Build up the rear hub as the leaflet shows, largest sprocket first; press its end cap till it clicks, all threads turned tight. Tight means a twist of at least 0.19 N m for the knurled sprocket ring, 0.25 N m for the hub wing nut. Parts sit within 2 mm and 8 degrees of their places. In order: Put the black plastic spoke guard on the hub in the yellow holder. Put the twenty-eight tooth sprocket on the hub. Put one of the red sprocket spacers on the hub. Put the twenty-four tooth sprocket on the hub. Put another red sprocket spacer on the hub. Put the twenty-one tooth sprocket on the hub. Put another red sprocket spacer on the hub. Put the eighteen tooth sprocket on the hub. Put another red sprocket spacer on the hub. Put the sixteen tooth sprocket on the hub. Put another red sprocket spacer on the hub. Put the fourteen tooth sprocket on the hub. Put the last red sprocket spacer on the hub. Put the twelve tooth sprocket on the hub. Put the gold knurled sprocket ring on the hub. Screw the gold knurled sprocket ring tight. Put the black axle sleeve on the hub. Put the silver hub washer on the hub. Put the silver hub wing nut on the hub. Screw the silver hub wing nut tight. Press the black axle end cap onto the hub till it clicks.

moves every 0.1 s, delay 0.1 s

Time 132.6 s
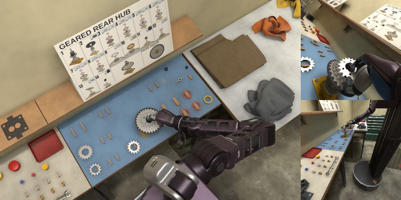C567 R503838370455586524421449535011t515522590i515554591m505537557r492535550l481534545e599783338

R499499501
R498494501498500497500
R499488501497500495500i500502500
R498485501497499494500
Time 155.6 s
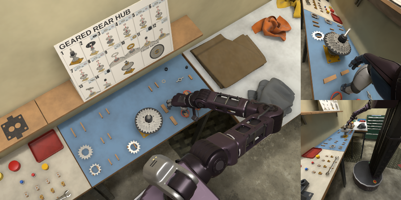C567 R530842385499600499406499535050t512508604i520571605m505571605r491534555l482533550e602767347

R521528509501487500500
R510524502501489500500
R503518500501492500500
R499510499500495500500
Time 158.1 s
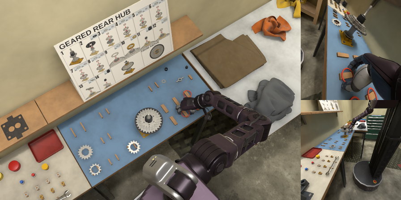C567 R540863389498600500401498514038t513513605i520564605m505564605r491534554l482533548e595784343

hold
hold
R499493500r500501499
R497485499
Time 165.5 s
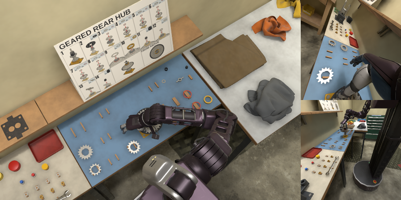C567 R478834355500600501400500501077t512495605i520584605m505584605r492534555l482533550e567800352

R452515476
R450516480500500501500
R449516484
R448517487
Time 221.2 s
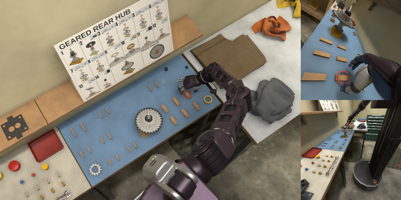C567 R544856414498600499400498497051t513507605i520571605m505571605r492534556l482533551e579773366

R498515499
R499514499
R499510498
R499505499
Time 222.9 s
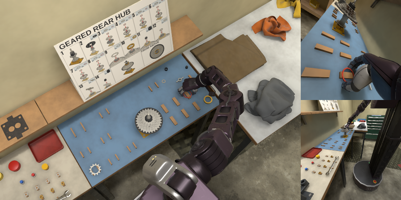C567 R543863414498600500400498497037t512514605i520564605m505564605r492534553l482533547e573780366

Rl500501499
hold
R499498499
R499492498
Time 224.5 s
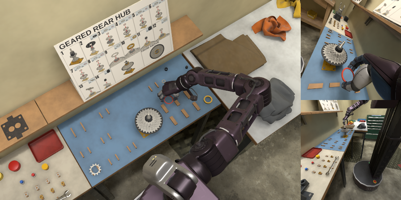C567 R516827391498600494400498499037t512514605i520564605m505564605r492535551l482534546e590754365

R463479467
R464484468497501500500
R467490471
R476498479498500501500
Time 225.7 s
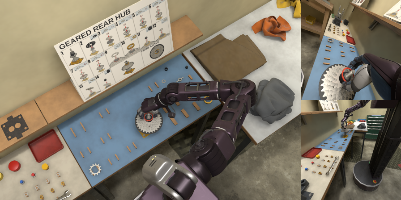C567 R496831373497599487400497501037t512514604i520564606m505564605r492535551l482534546e581765368

hold
hold
R500503500e499497502
R500506500
R500508500
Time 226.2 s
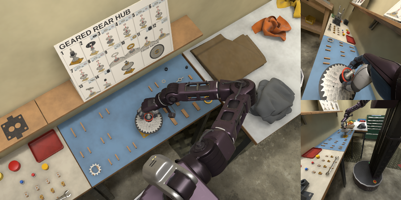C567 R496831373497599487400497501037t512514604i520564606m505564605r492535551l482534546e581764369

R500508499
R499506499
R499504499
R499503499
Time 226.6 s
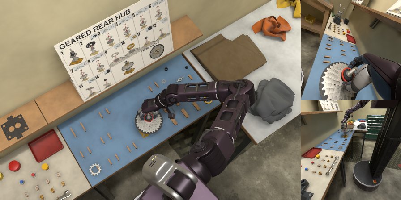C567 R496834373497599487400497501037t512514604i520564606m505564605r492535551l482534546e580765369

R499502499
R500502498501500499500
R500502497
R500502497503500500500
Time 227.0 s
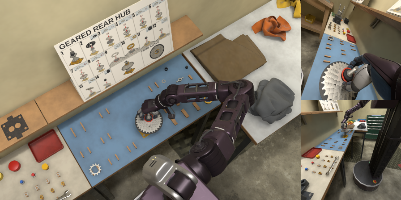C567 R496835373498599488400498501037t512514604i520564606m505564605r492535551l482534546e580766369

R500502497505500500500
R500502497507500499500
R500502497508500499500t501503500m500498500
R500502498506500500500t500501500i500499500m500499500
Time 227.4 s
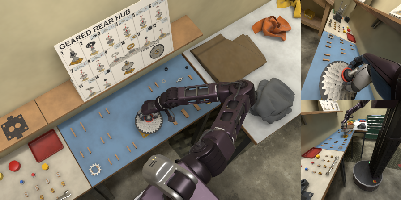C567 R496835373498600496400498501037t512514604i520564606m505564605r492535551l482534546e580766369

Rt500499500i500501500m500501500
Rt500496500i500504500m500503500
Rt500494500i500506500m500505500
Rt500493500i500507500m500507500r500500502l500500501
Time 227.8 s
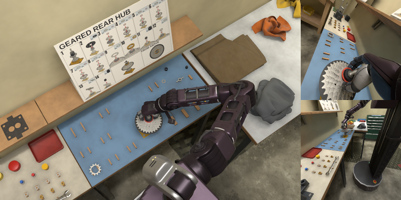C567 R496835373498600500400498501041t512513604i520568606m505566605r492535551l482534546e581766368

Rt501493500i500504500r500499502l500499502
R499501499t501494500i500501500m500505500r500499503l500499502
Rm500504500r500500502l500499502
Rt500499500m500502500r500500502
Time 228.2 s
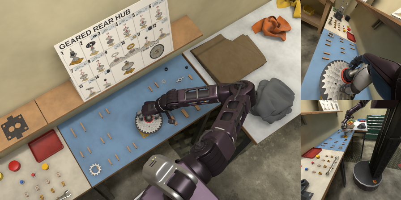C567 R496835373498600500400498501053t513506604i520571606m505572605r492534554l482533548e581766368

Rt500506500m500498500l500500501
Rt500507500i500499500m500496500r500500499l500500499
Rr500500498
R499498499t500505500
R499491499t500501500i500501500m500501500
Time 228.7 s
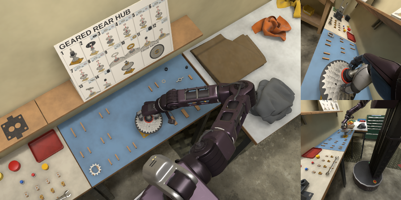C567 R496835373498600500400498501049t513509604i520571606m505571605r492534554l482533548e581766368

R497484498t500496500i500503500m500504500r500500501l501500501
R492486493t500492500i500505500m500506500r500500502
R485493487t500493500
R478500481l500500501
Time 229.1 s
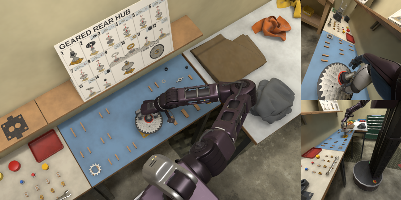C567 R494831372498600500400498501054t513507604i520573606m505574605r492534554l482533549e581765368

R473504476t500498500l500500501
R467508471500501500500
R462511467i500501500
R459514464
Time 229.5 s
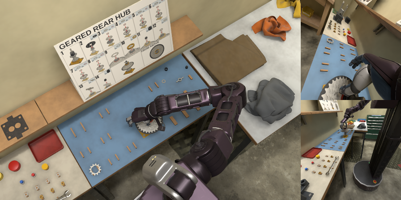C567 R484832362498600500400498501060t512503604i520575606m505576605r492534555l482533550e572774369

R458517463
R458519463
R458519464501501500500
R459520464
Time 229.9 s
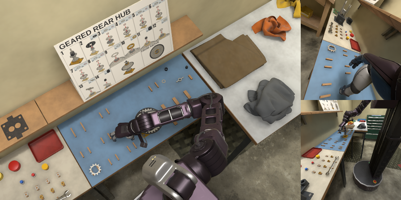C567 R466839348498600499400498502061t512503604i520576606m505576605r492534555l482533550e555790366

R459521464e457525477
R459521463e457521475
R460520465e459518473
R465517469500501500500e465515474
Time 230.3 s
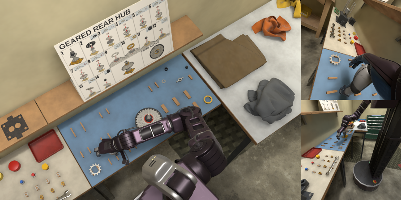C567 R449848333498600500400498502061t512502604i520576606m505576605r492534555l482533550e536802356

R472514474
R481511483
R489508490
R495505495
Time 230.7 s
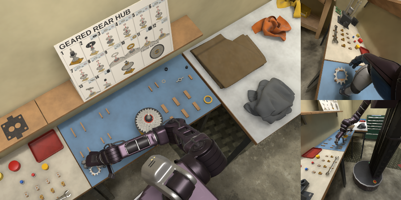C567 R437854323499600500400499503061t512502604i520576606m505576605r492534555l482533550e523806347

hold
hold
hold
hold
R500506500500501500500
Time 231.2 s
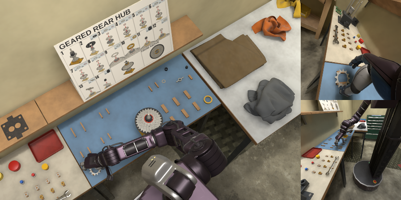C567 R435855322498600500400498503061t512502604i520576606m505576605r492534555l482533550e522807346

R500513500
R500516500
R500515500
R500511499
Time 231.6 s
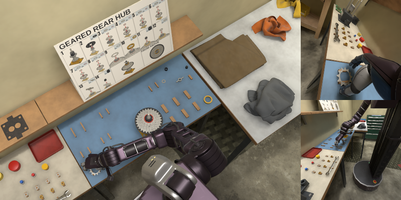C567 R435860322498600500400498504061t512502604i520576606m505576605r492534555l482533550e522808344

R500506499
hold
hold
Rt500505500i500497500m500495500
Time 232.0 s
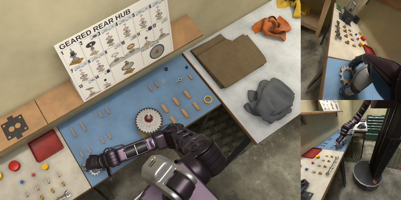C567 R435863322498600500400498504061t512502604i520576606m505576605r492534555l482533550e522809343

hold
Rt500505500i500497500m500495500
Rt500505500i500497500m500495500
Rt500505500i500496500m500495500
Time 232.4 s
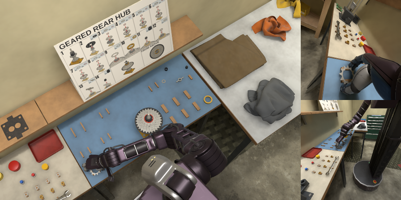C567 R435863322498600500400498504052t513507604i520573606m505571605r492534555l482533550e522809343

Rt500499500m501500500
Rt500499500i500496500m500501500
Ri500496500
Ri500501500
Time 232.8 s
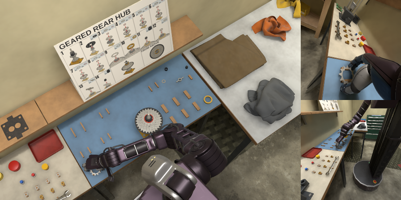C567 R435863322498600500400498504050t513507604i520569606m506570605r492534555l482533550e522809343

R499500499t500506500i500500499m500497500r500500499l500500499
Rr500500498l500500498
Ri500498500
Ri500496500m500497499r500500498l500500498
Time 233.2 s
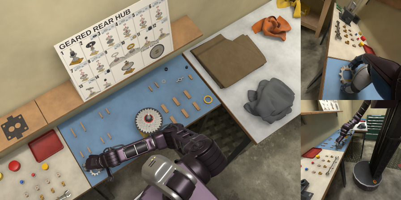C567 R435863322498600500400498504048t512509605i520570605m505569605r492534554l482533548e522809343

Rr500500498l500501499
Rl500501499
R500499499t501505500m500498500r499501499l500501499
R501494500
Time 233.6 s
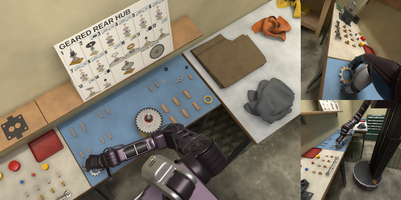C567 R435863322498600500400498504048t512508605i520569605m505568605r492534552l482534547e522809343

R502486502
R509477508
R517470514
R526467521
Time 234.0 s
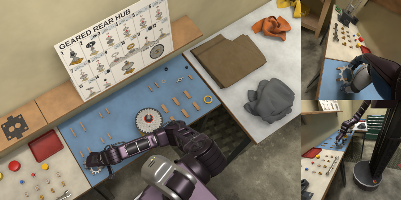C567 R438856324498600500400498504048t513508605i520569605m505569605r491534551l482534546e524807346

R530465526500500500500e529482531
R532466528e532479531
R534467529e535476529
R535469530499501500500e537475525
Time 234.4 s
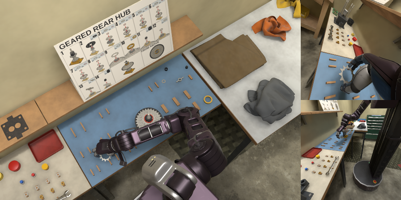C567 R451842335498600500400498504048t513508605i520569605m505568605r491534551l482534546e536801357

R536471530498503500500e539473522
R536473531498504500500
R537475532498504500500
R538477532498504500500
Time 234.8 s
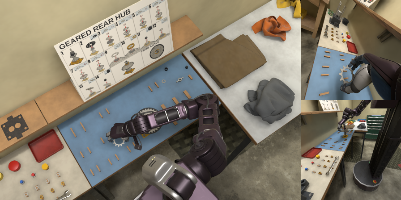C567 R466830348497600498400497509048t513508605i520569605m505568605r491534551l482534546e553790366

R539479533498505500500
R539482534497505500500
R539485534497504500500
R537488532498504500500
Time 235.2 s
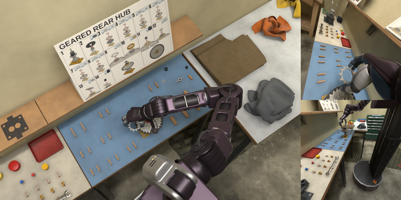C567 R483821362496600495401497515048t513508605i520569605m505568605r491534551l482534546e571775369

R533493528498504500500
R524500520498504500500
R514507513498504500500
R506518506498504500500
